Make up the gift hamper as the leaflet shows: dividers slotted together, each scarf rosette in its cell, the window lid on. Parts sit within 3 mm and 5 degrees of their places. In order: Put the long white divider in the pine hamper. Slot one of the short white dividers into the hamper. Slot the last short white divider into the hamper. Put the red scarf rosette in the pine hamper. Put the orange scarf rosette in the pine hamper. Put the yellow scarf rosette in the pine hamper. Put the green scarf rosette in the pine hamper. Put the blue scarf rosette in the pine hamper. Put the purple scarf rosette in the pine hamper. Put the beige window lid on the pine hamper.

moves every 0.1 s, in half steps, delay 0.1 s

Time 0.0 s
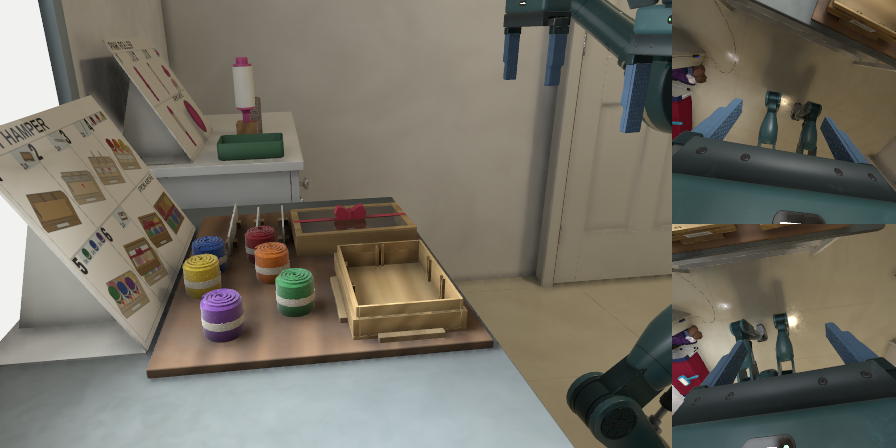C520 R572520470500600501478499597110e603478537 L581527386499600500478500598110e627486328

hold
B503501499
B511504498
B523508496
B535512493
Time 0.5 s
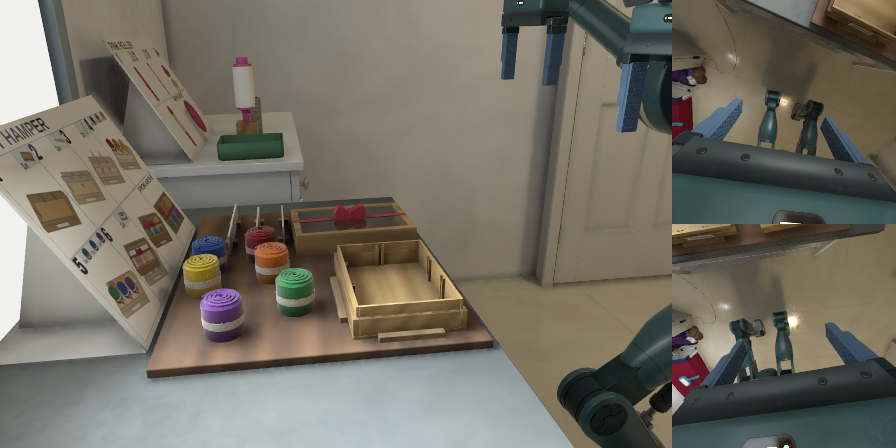C520 R570520469500600501478499598110e602478536 L579527385499600500478500598110e625486327

B545515491
B552517489
B558519488
B561520487
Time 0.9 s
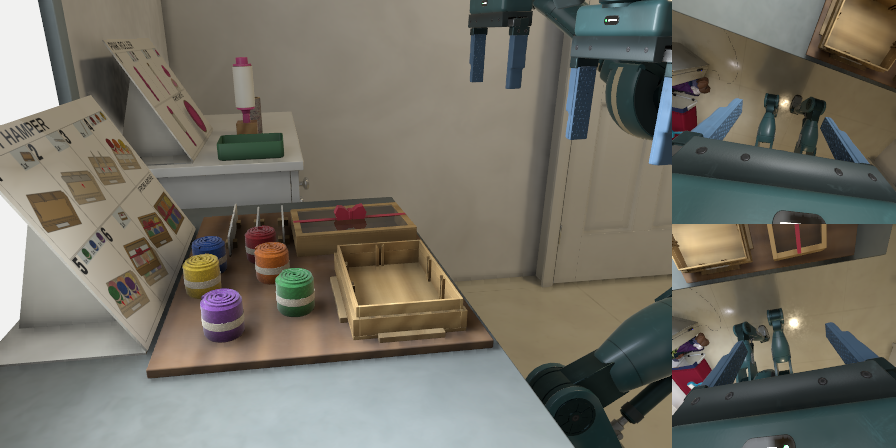C520 R552520461500600501481499598110e588478528 L559527377499600500481500598110e607486318

B562521488
B560520488
B556519488
B552517489
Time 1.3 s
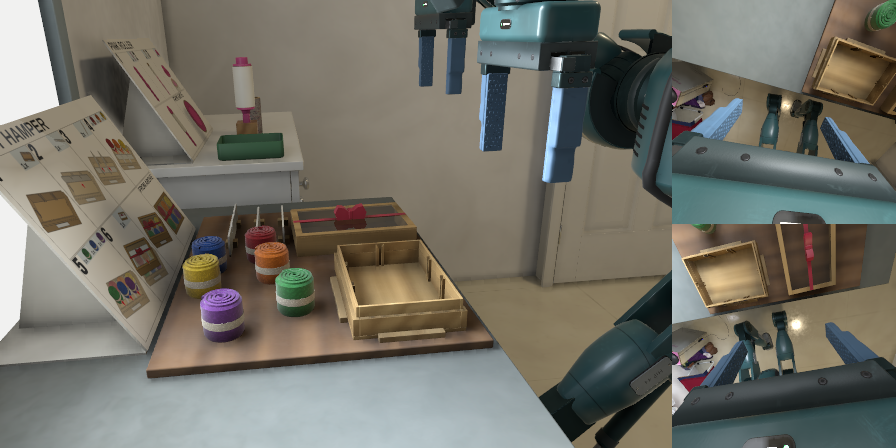C520 R529520451500600501485499599110e568478517 L533527366500600500485500599110e578486306

B544515491
B534512493
B523508495
B511504498
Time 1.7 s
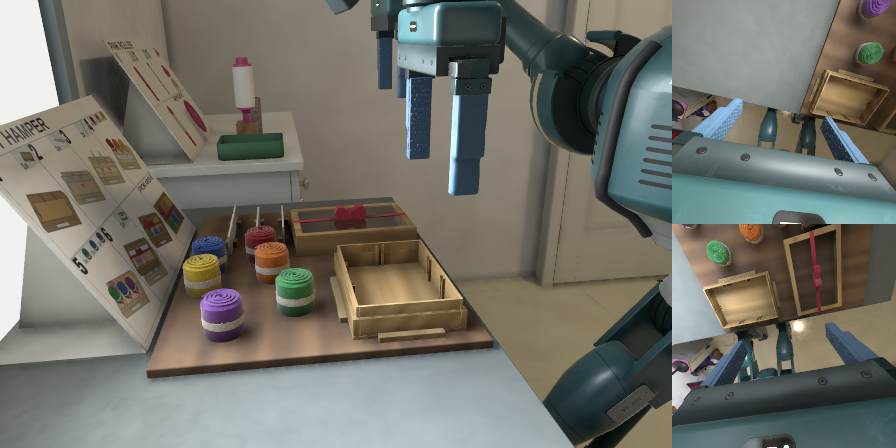C520 R514520445500600501487499599110e553478509 L515527360500600500487500599110e557486298

hold
hold
hold
hold
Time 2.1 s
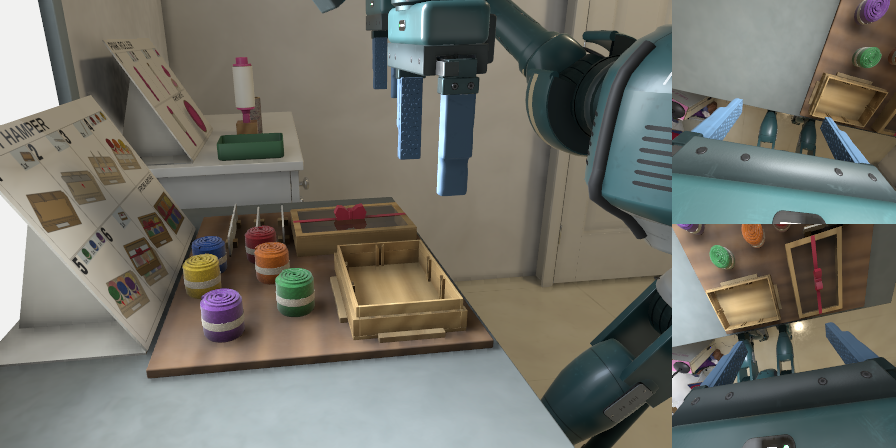C520 R513520444500600501487499599110e550478508 L514527360499600500487500599110e554486297

hold
R498500501500502500460 L500500497
R491504502500506500460 L501500486
R481510506500512500460 L505500472
R467518511499522498460 L506500458
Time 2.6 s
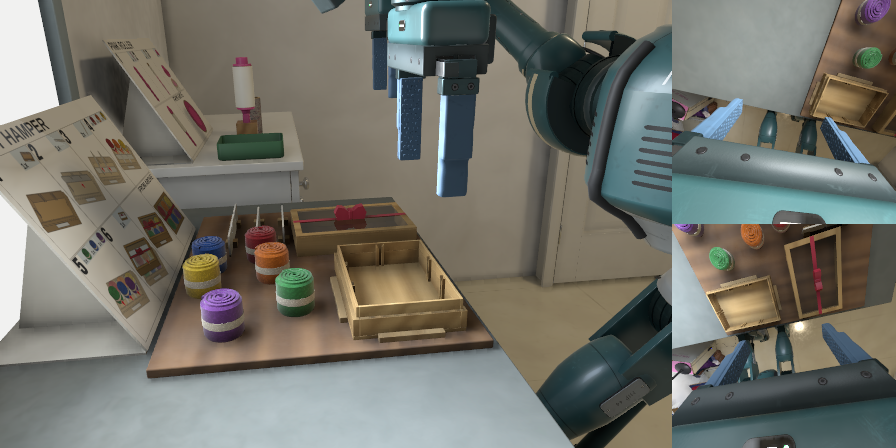C520 R512520444500600501489499599097e550478508 L514527358499600500487500599110e554486296

R457524514500530497460 L505500448
R451528517500534497460 L507500444
R448528516500536500466 L508500445
R446528518500536500500e486502491 L506500458
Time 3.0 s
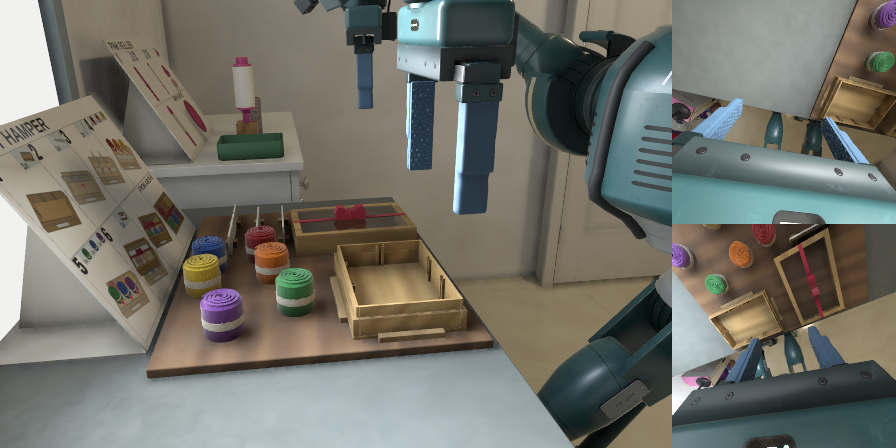C520 R503525447502600500510499600061e547480507 L515527348499600500487500599110e560489289

R446528518499536498500 L503500470
R446528518499536498500 L502500485
R446530518500538500500 L500500494
R446528518500538500500
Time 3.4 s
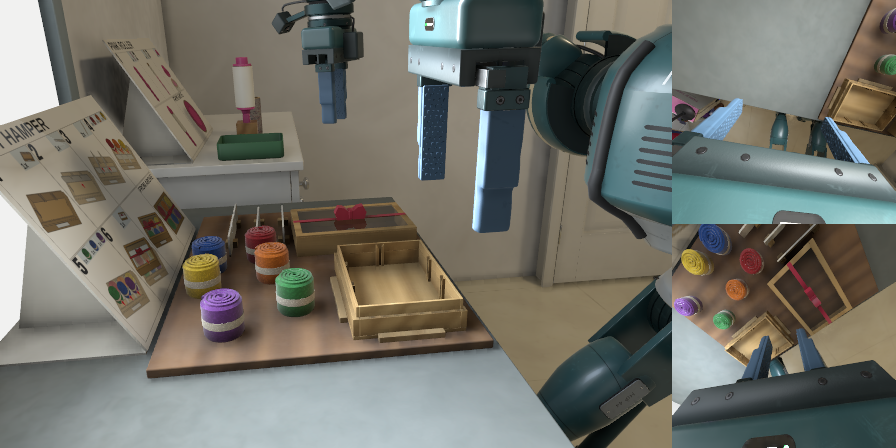C520 R492531451503600499536500593036e543481505 L516527341499600500487499599110e563491285

R446528518499536498500e474522491
R446528518499536498500e472524490
R446530518499536498500
R446528518500536500500
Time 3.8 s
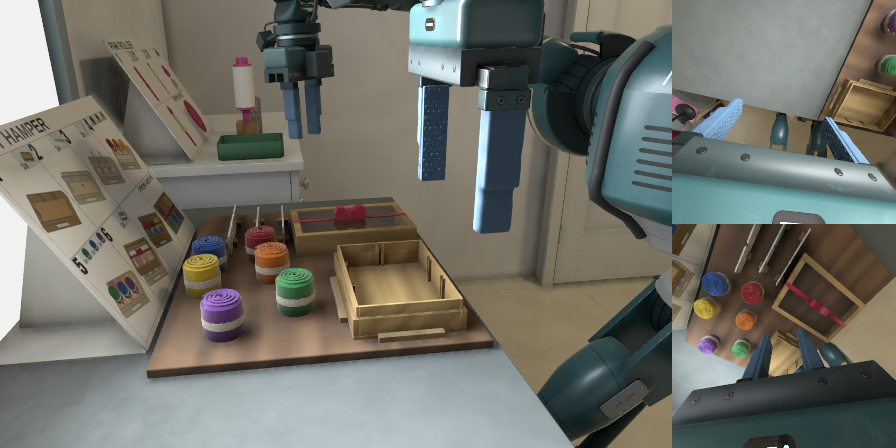C520 R480537455504600498561499580036e538485502 L516527341499600500487500599110e563491285

R446526518500536500500e474526488
R446528518498536501500e471530488
R446530520497536500500
R446528518499536498500
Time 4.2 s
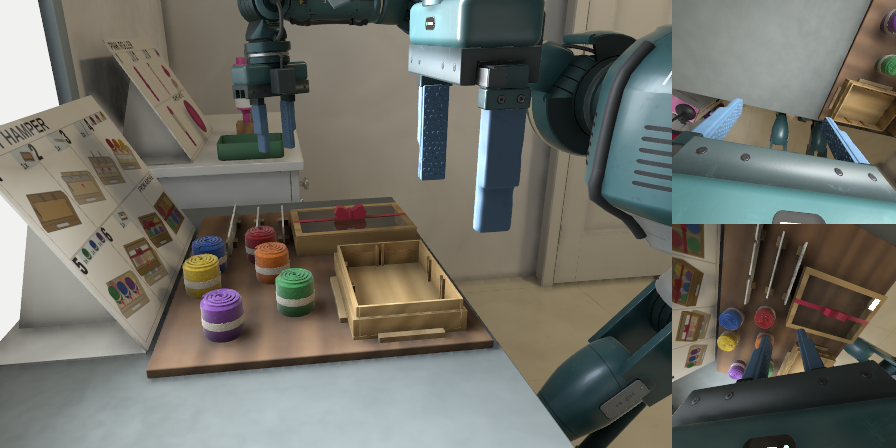C520 R468544459503600496580500560036e532490499 L516527341499600500487500599110e563491285

R445530516499538498500
R446530518498538501500
R446528518498536501500
R451526517500534500500
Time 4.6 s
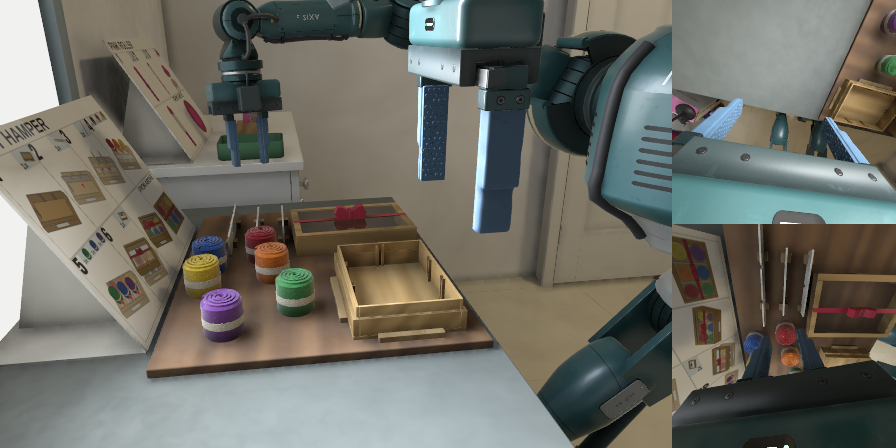C520 R457550463503600494594500535036e526495493 L516527341499600500487500599110e563491285

R454524514500530500500
R465518512498522501500
R478512506498514501500
R490506504
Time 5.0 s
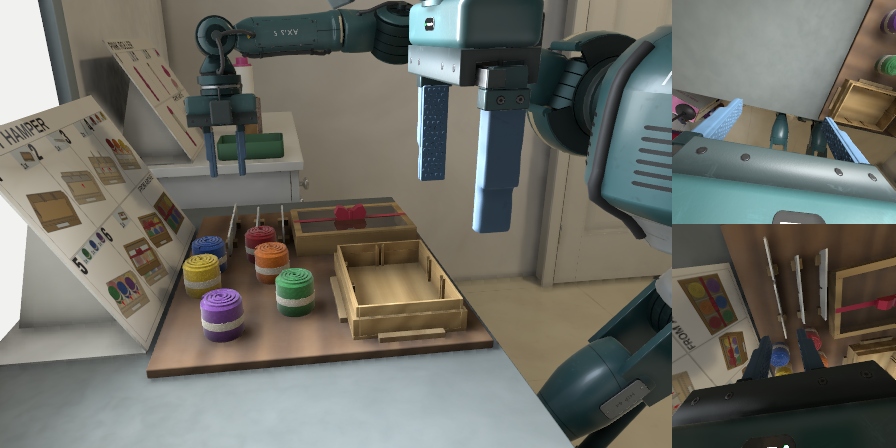C520 R447555466501600493599500514036e520500486 L516527341499600500487500599110e563491285

R496502501500502500500
hold
hold
hold
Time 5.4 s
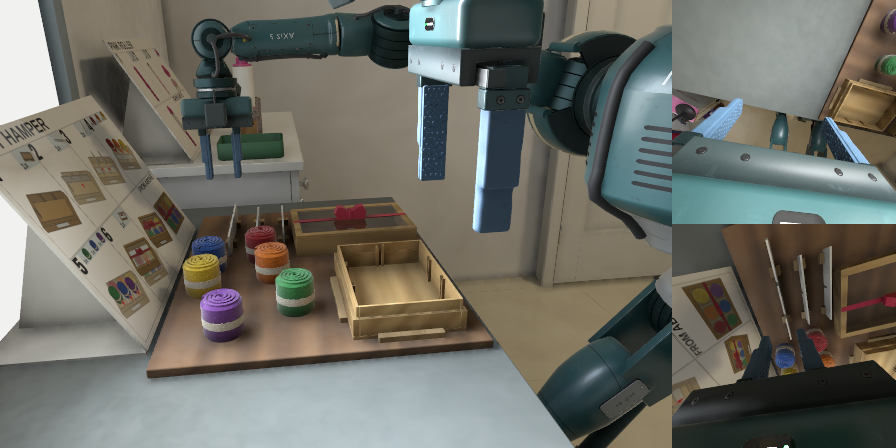C520 R446556466501600493599500511036e519501485 L516527341499600500487500599110e563491285

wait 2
R501518510503500500480
R501538520506500500500
R501564531508500501500
R501578534510500502500
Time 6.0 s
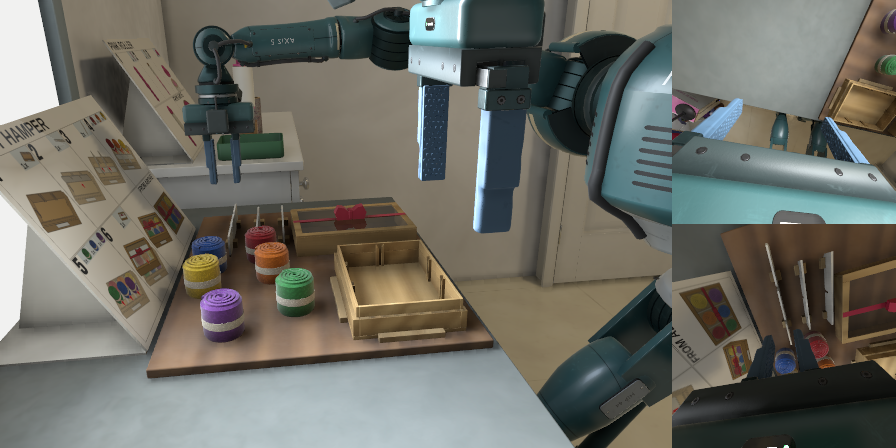C520 R446560468501600495599500511023e519502486 L516527341499600500487500599110e563491285

R500582524507500502500
R501576513504500502500
R500558503
R500542500500500500484
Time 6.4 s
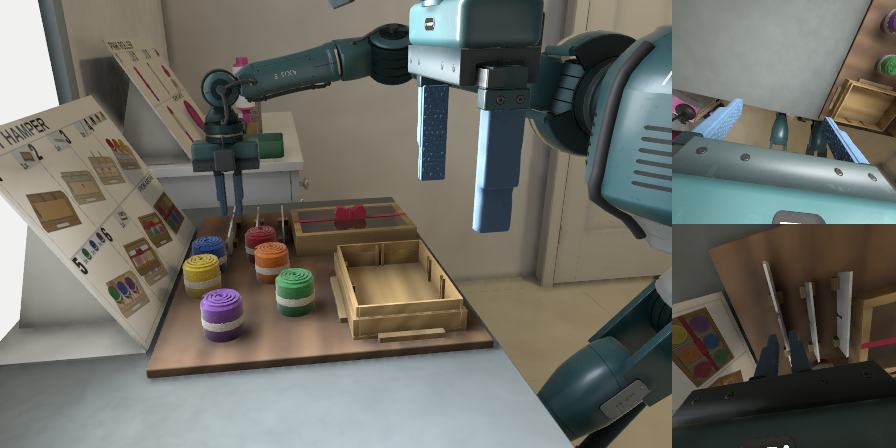C520 R446576474500600500599500511016e519509489 L516527341499600500487500599110e563491285

R499522498
R500510500
hold
hold
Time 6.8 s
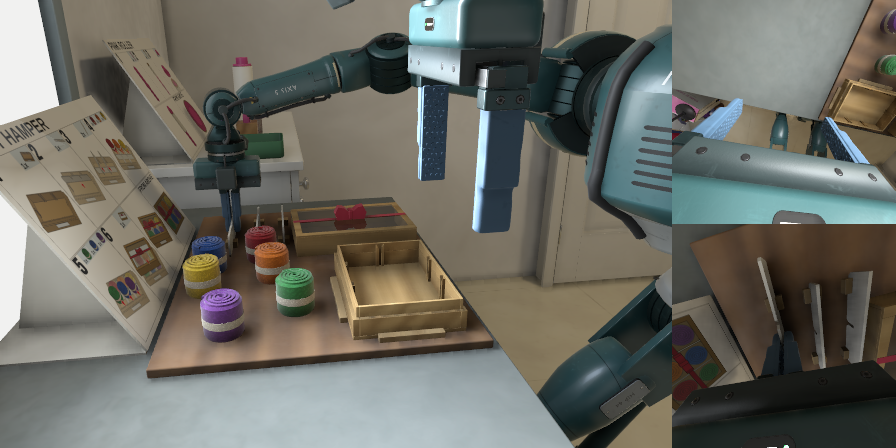C520 R446582474500600500599500512003e518512489 L516527341499600500487500599110e563491285

hold
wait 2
R500482500
R500462500
R502434499
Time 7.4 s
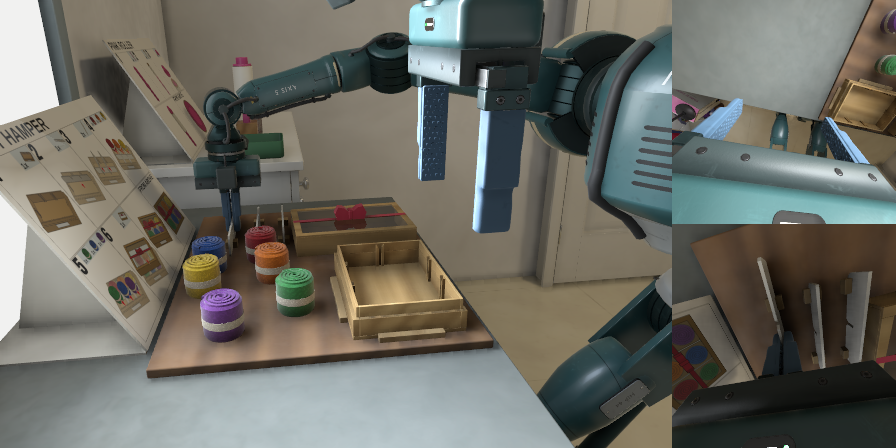C520 R446581474500600500599500512002e518511489 L516527341499600500487500599110e563491285

R506418495
R526418478
R548434458
R565462443
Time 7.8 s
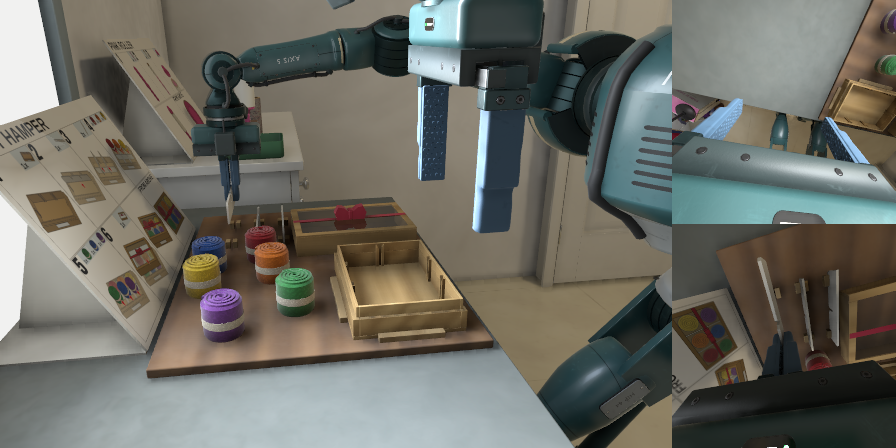C520 R448566472500600500599500511002e521504490 L516527341499600500487500599110e563491285

R573490434
R577506430
R579508429
R580508430
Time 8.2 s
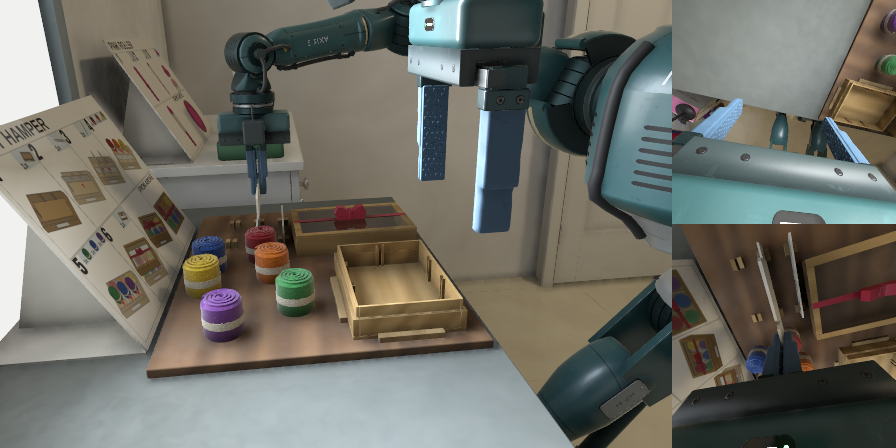C520 R463561458499600500599501511002e527497497 L516527341500600500487500599110e563491285

R579508429e510478499
R577508430
R580508430
R580508430
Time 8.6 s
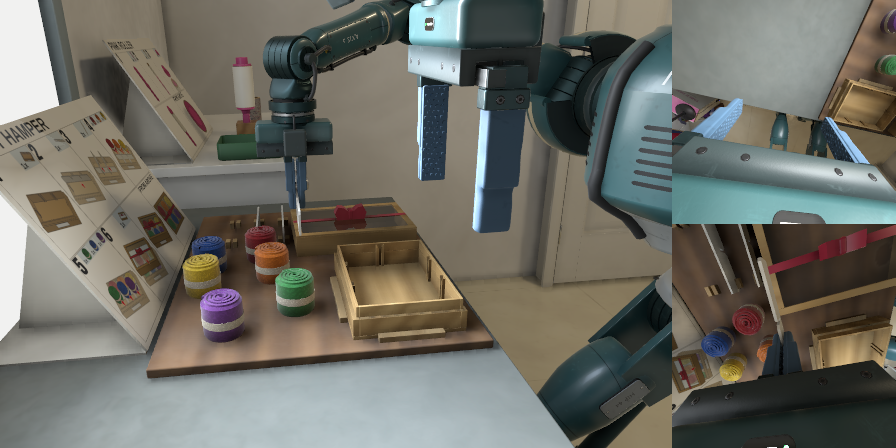C520 R480563443499600500599501511002e530492498 L516527341499600500487500599110e563491285

R577508430
R577508430
R577506433502500499500e490476461
R572506437e490476455
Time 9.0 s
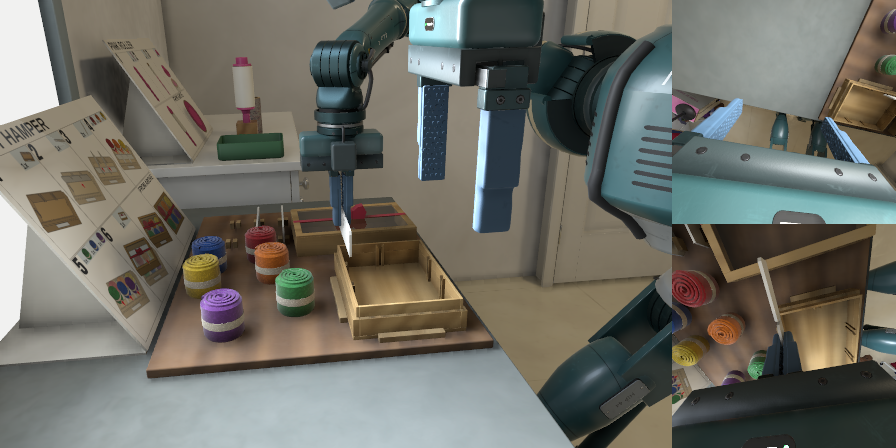C520 R497564428499600500599501511002e529489493 L516527341499600500487500599110e563491285

R566506439e490480455
R550504457e492488467
R532502472e496492480
R515502487e496496490
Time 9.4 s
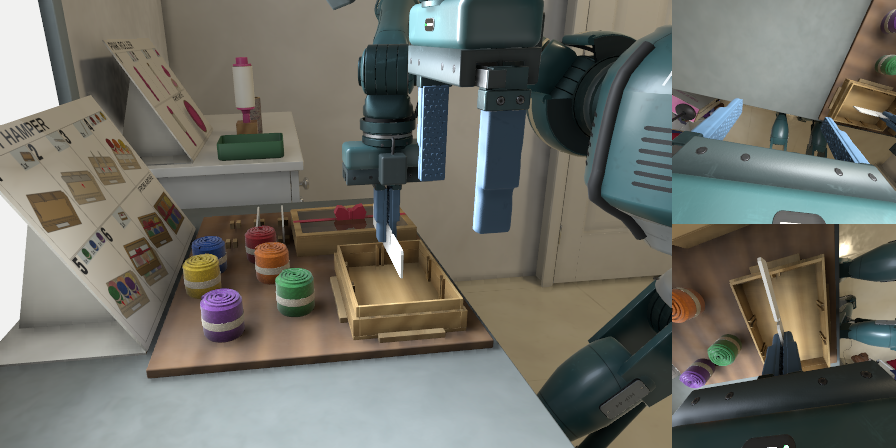C520 R511566416499600501599500511002e527484484 L516527341499600500487500599110e563491285

Re499500498
hold
hold
hold
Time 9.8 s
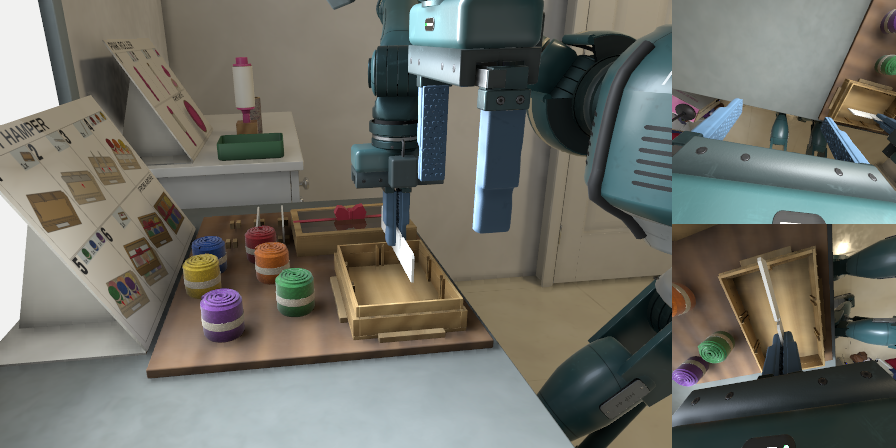C520 R513566414500600500599500511002e526484483 L516527341499600500487500599110e563491285

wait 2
R496504498
R493508495
hold
R499502498
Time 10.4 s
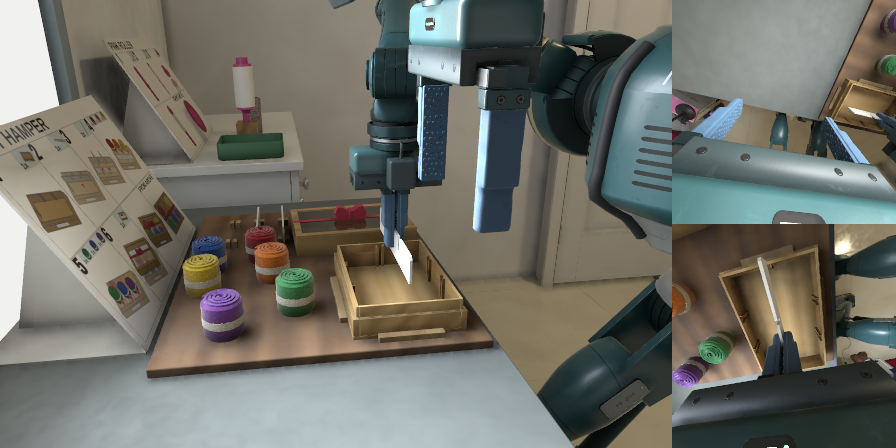C520 R512567414500600501599500511002e526485482 L516527341499600500487500599110e563491285

R498506501504500499500
R498514501508500501500
R498520501508500501500
R501524502
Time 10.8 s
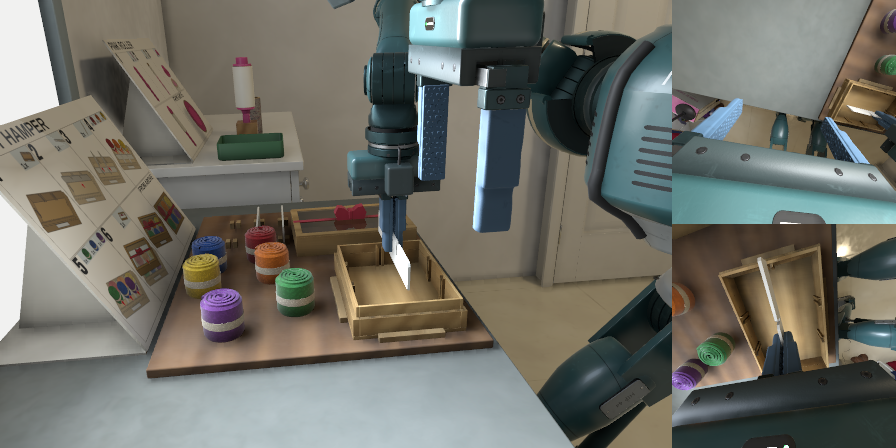C520 R511568414500600504599500511002e525485480 L516527341499600500487500599110e563491285

R502518499
R500508494498498501500
R500508494493498501500
R502512499490500498500
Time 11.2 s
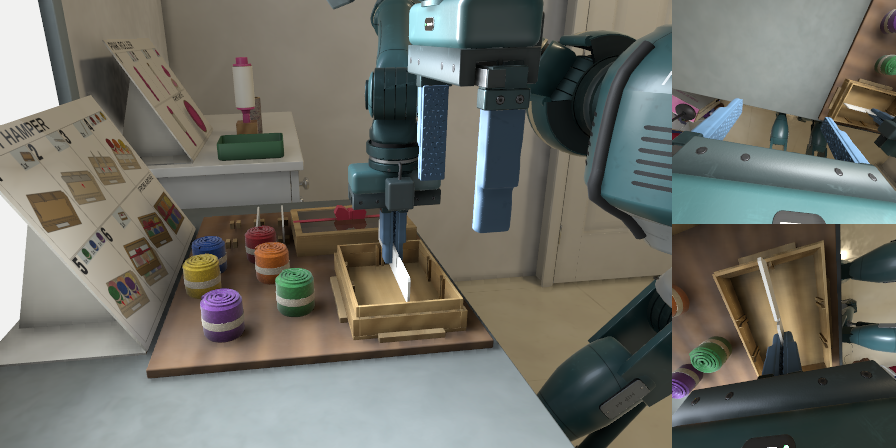C520 R511572413499600505599500512002e523486478 L516527341499600500487500599110e563491285

R500518503493500498500
R500522503497500500500
R498528501
R500532500
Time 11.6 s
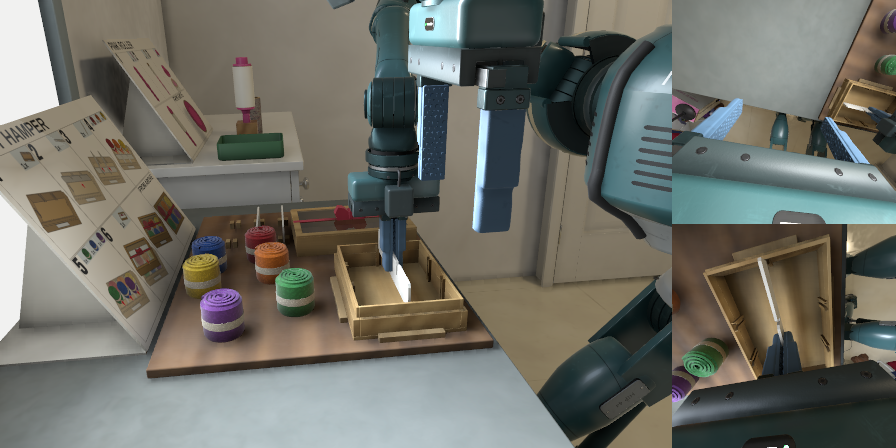C520 R512576413500600500599500512002e523489481 L516527341499600500487500599110e563491285

R500528500e494506490
R500520500
hold
hold
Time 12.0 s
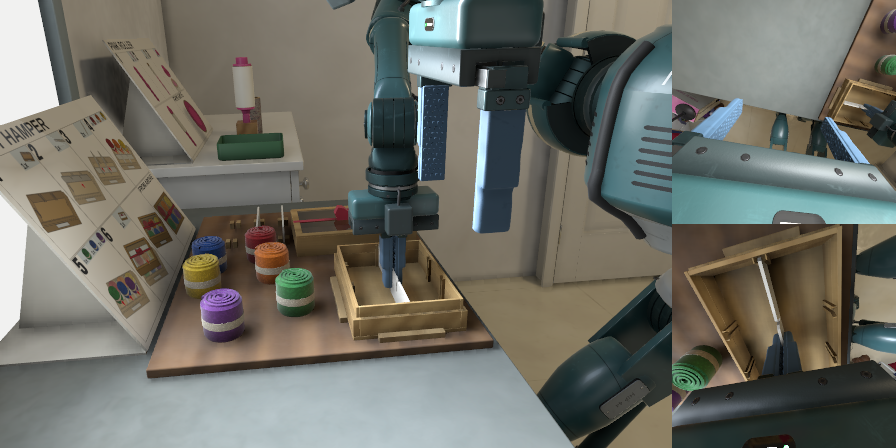C520 R512581413500600500599500512002e521490479 L516527341499600500487500599110e563491285

hold
R500504503500500500512
hold
R500502500
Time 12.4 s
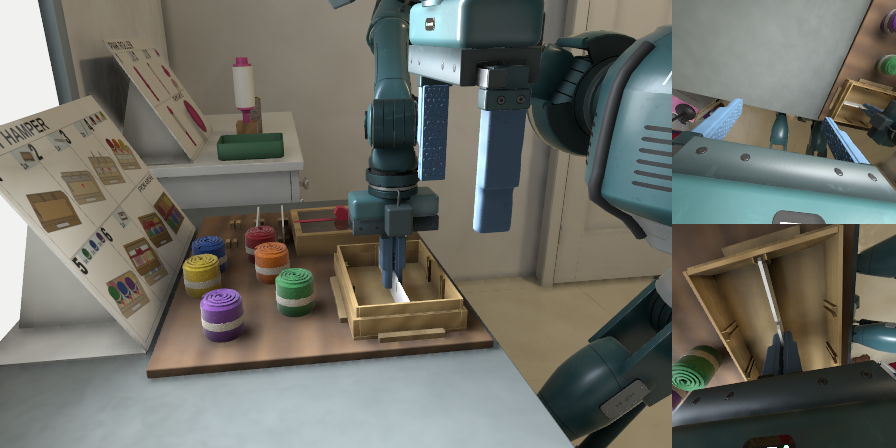C520 R512582413500600500599500512007e521491479 L516527341499600500487500599110e563491285

hold
R502488499
R500472500
R497446503
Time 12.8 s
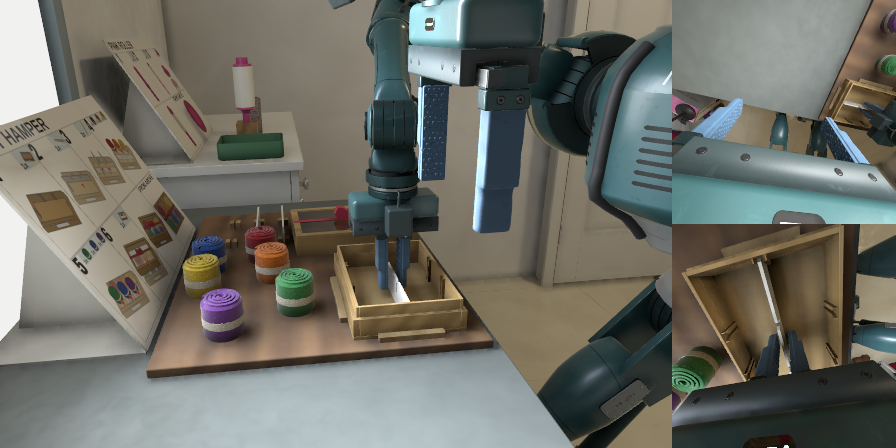C520 R512581413500600500599500512014e521490479 L516527341499600500487500599110e563491285

R497420505
R483416520
R462436544
R442464564499500498522e525504556
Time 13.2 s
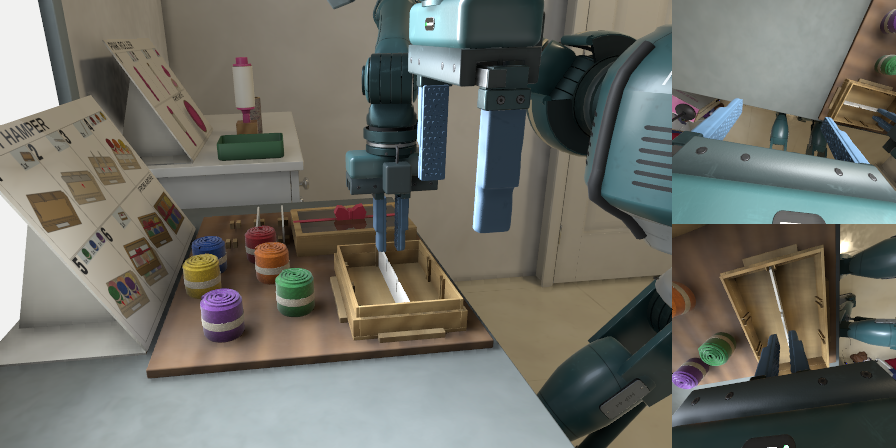C520 R510566415500600500599500512014e526485485 L516527341499600500487500599110e563491285

R431490576497500500500e522516555
R429508580
R428514582497500500500
R428512582
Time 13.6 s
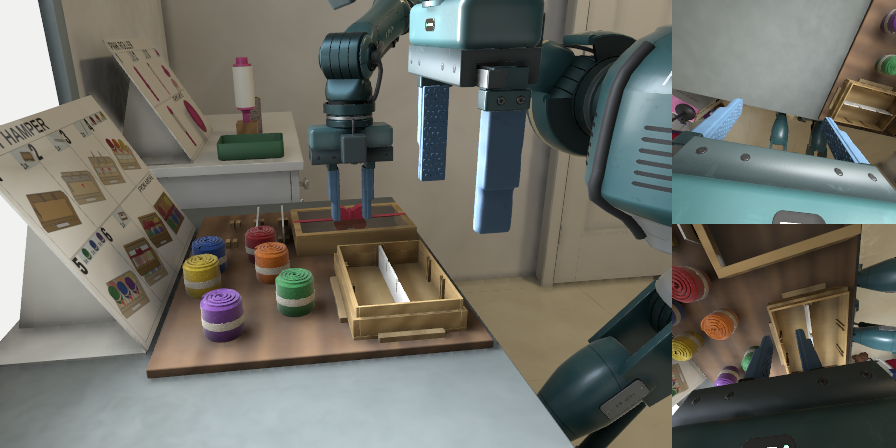C520 R496562431500600498599500512036e531489496 L516527341499600500487500599110e563492285

R428512582
R431512579498500501500e504522520
R429512580497500500500e502520514
R426512583e497522508
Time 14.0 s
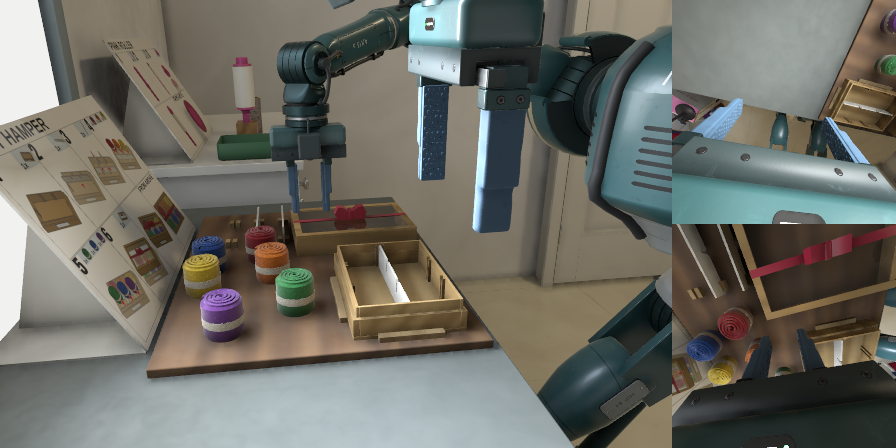C520 R481565448501600496599500512036e532495503 L516527341499600500487500599110e563491285

R427512580498500501500e491524502
R431510576498500501500e489520496
R434510573498500501500
R447510557498500501500
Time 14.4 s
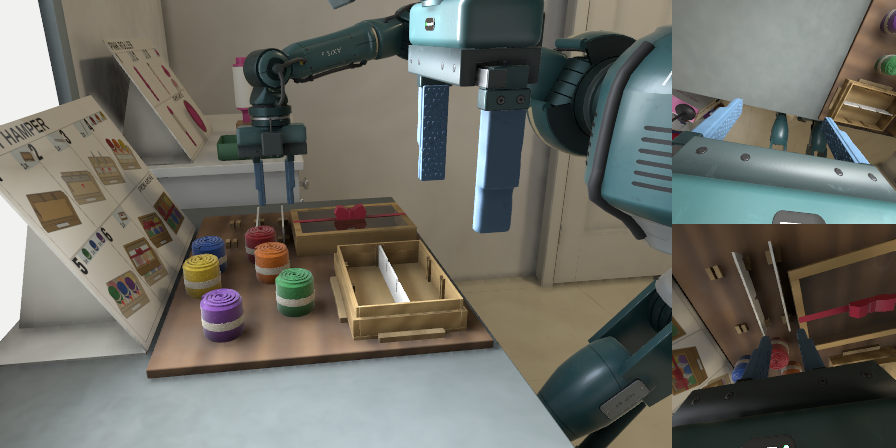C520 R466567466501600494599499512036e531500504 L516527341499600500487500599110e563491285

R462506541
R477502523
R491502508
hold
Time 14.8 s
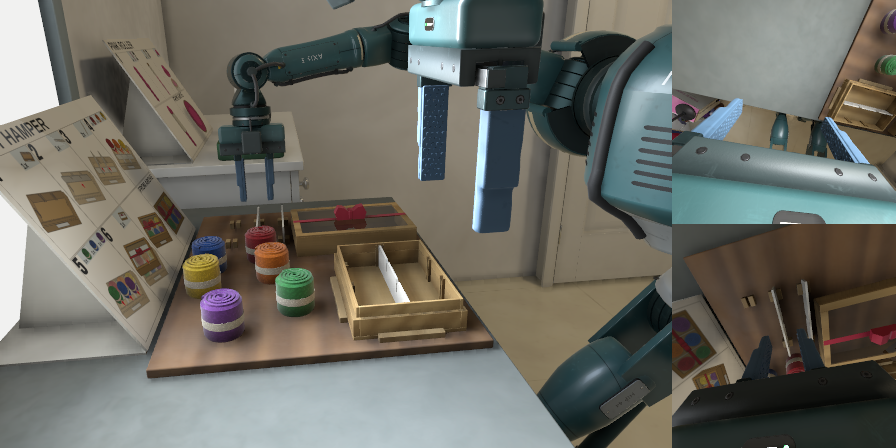C520 R457569476501600493599500512036e528504502 L516527341499600500487500599110e563491285

hold
hold
hold
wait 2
R502506485506500500480
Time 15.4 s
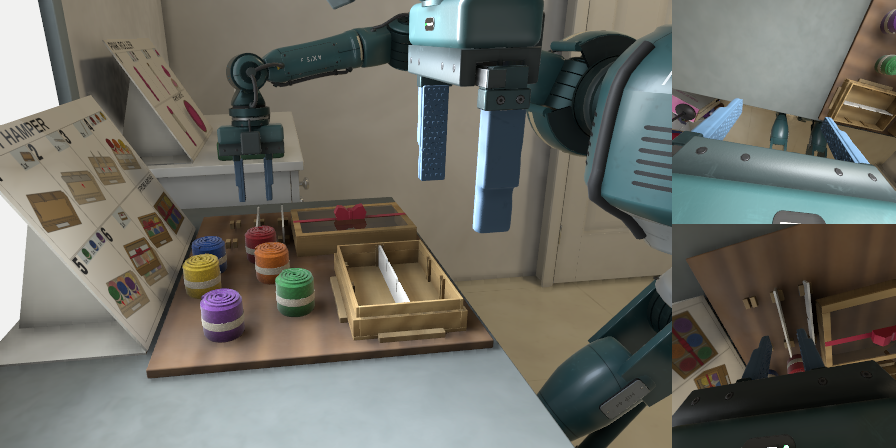C520 R457569476501600494599500512036e528504502 L516527341499600500487500599110e563491285

R503518470510500502500
R502538472508500501500e489518491
R502556485506500500500
R500556494
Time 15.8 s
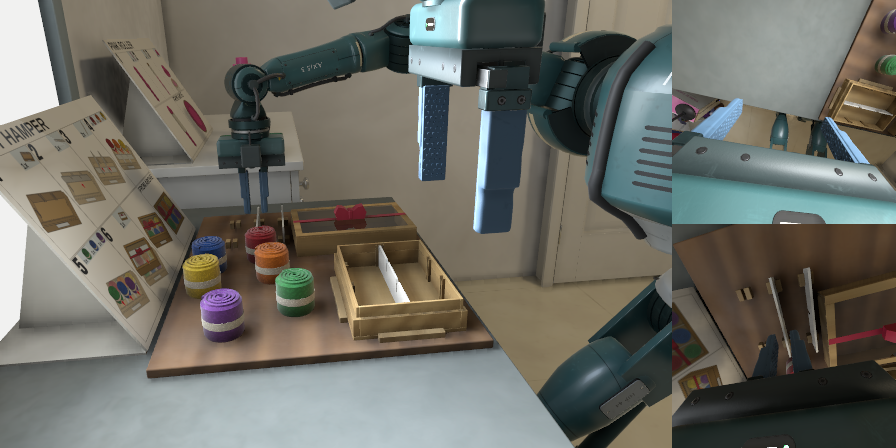C520 R457575471500600499599500512016e526505500 L516527341499600500487500599110e563491285

R500540497500500500484
R500522500
R500508500
hold
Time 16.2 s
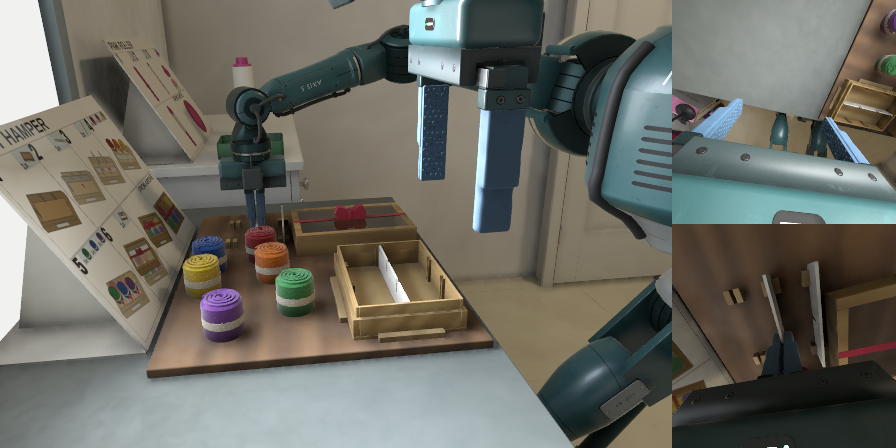C520 R457582470500600500599500512003e525509499 L516527341499600500487500599110e563491285

hold
R501484502
R501462502
R502430499
R505412493500496500500
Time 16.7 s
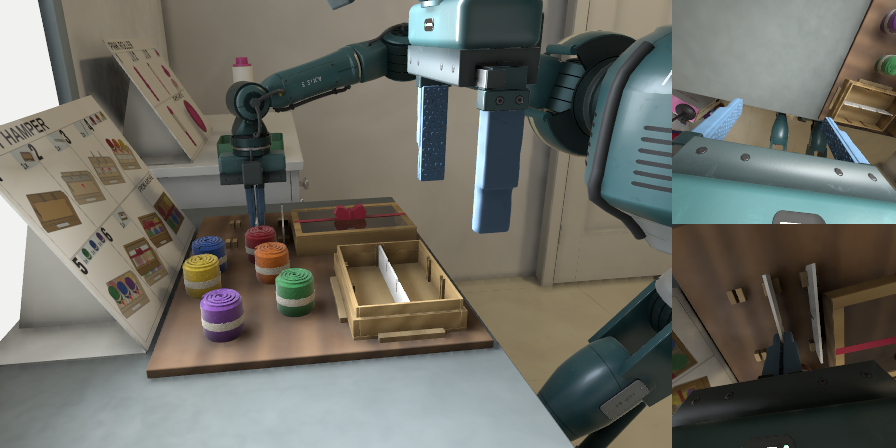C520 R458578471500600500599500512002e525507500 L516527341499600500487500599110e563491285

R518418479500486500500
R537438463502474499500
R546466452502466499500
R547492448500464500500e511484506
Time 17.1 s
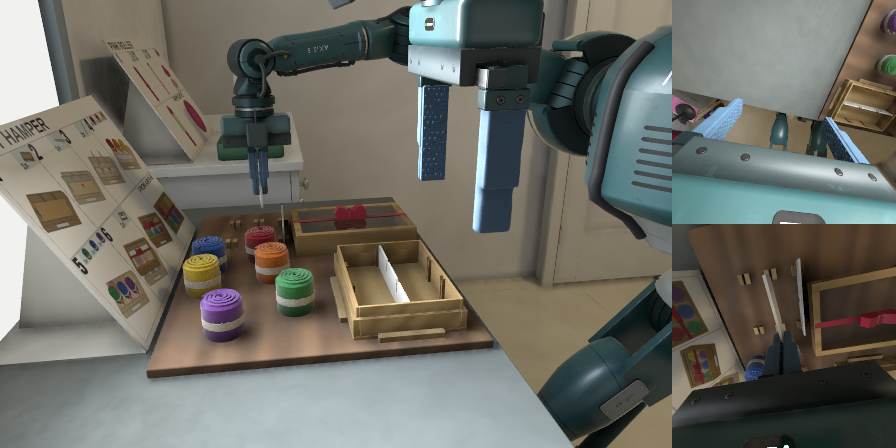C520 R462562466500600500598500522002e528501501 L516527341499600500487500599110e563491285

R550506448500464500500
R549504447500462500500
R549504447500462500500
R549506447499462498500
